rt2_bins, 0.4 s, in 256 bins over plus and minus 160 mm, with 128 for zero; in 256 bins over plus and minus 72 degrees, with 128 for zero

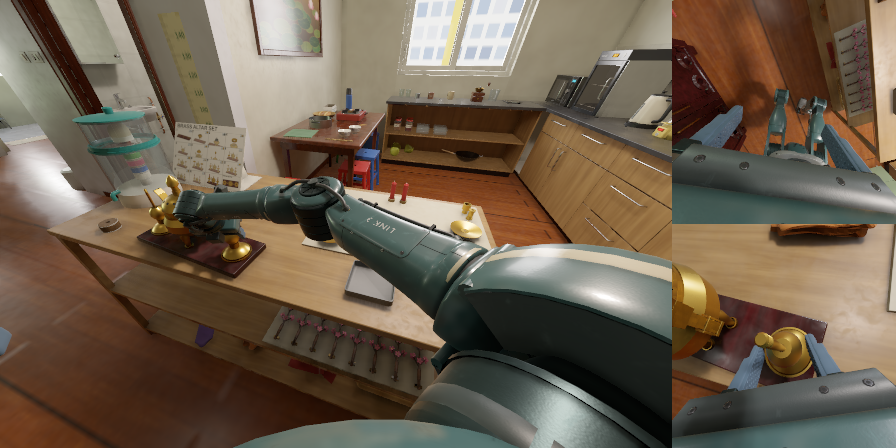R 706 -115 94, 49 -29 -82, -52 -86 -1, 58. L 314 160 355, 0 0 -100, 0 -100 0, 110. Base. Head -37 36. Camera 99 -53 517, 65 -49 -59, -60 -80 0

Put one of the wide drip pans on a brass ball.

0 129 128 178 128 128 128 122 128 128 128 128 128 128 0 128 128 128 128 128
